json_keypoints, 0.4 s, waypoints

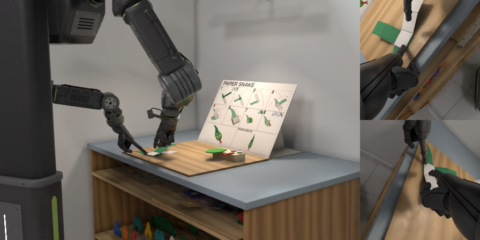R 389 -180 46, -14 -13 -98, 72 67 -19, 0, tips 22 70 73, 22 120 81, 5 34 54, -8 31 49, -20 31 46. L 402 7 16, -27 23 -94, -69 63 35, 0, tips 22 -70 73, 23 -131 65, 4 -34 53, -8 -32 49, -20 -31 45. Base. Camera -969 -843 381, 90 40 -15, 40 -92 -1
{"right": {"points": [406.0, -164.4, 163.5, 381.7, -186.3, 47.6, 396.1, -173.0, 43.8], "thumb": [22.0, 70.0, 73.4], "index": [22.3, 120.2, 81.5], "middle": [4.5, 33.8, 53.6], "ring": [-8.3, 31.3, 49.3], "little": [-19.8, 31.4, 45.7]}, "left": {"points": [433.7, -20.2, 128.2, 395.0, 13.8, 19.4, 408.8, 1.1, 12.3], "thumb": [22.2, -70.2, 73.3], "index": [23.2, -130.8, 64.7], "middle": [4.2, -34.2, 53.4], "ring": [-7.9, -31.7, 49.1], "little": [-19.6, -31.1, 45.4]}, "base": [0.0, 0.0, 0.000]}

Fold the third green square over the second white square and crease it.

{"right": {"points": [479.9, -196.7, 152.0, 461.6, -218.8, 35.0, 474.1, -203.1, 31.8], "index": [22.3, 120.3, 81.7], "middle": [4.5, 33.8, 53.5], "ring": [-8.1, 31.3, 49.3], "little": [-19.8, 31.5, 45.7]}, "left": {"points": [435.1, -21.8, 119.6, 392.4, 16.3, 13.6, 405.9, 3.9, 5.6], "thumb": [22.6, -70.2, 73.4], "index": [22.1, -121.4, 81.3], "middle": [4.2, -34.2, 53.3], "ring": [-7.9, -31.7, 49.0]}, "base": [0.1, 0.0, 0.000]}
